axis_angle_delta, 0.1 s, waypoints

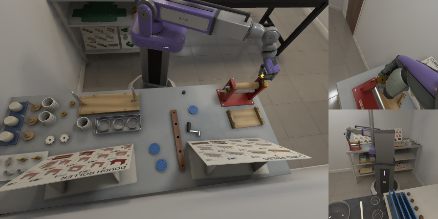R 262 690 1038, -1 -1 -100, 66 75 -1, 16, tips 14 31 122, 23 61 122, 7 63 122, -8 29 70, -16 31 61. Base. Camera 903 176 1705, -44 -1 -90, -16 98 7

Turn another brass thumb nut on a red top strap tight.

position: 0.2 0.2 0.1; rotation: 0.00 -0.03 -1.00 31.2; gripper: 0.1; thumb: 0.3 1.7 -0.6; index: -0.1 -0.5 -0.2; middle: -0.1 -0.6 -0.3; ring: 0.0 -0.1 -0.4; little: 0.0 0.0 -0.2
base: 0.0 0.0 0.0
